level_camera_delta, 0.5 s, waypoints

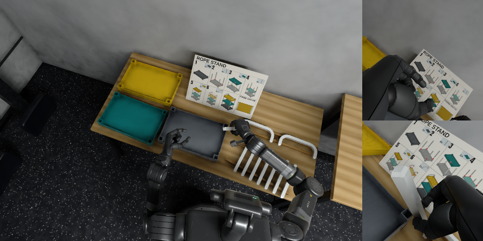R 272 1291 534, -26 93 26, -9 -29 95, 5, tips 15 32 124, 17 58 125, 7 45 63, -10 42 56, -22 41 51. L 19 1119 430, 86 22 46, 44 13 -89, 13, tips 15 -27 124, 15 -66 126, 6 -44 75, -10 -40 66, -22 -39 60. Base. Camera 1437, 0 91 41, 100 0 0

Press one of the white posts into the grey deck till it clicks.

R489459544479534557495t501510497i501490497m500500500r500501499l500501499 L500500500500500500501t500500500i499500499m500500500r500500500l500500501
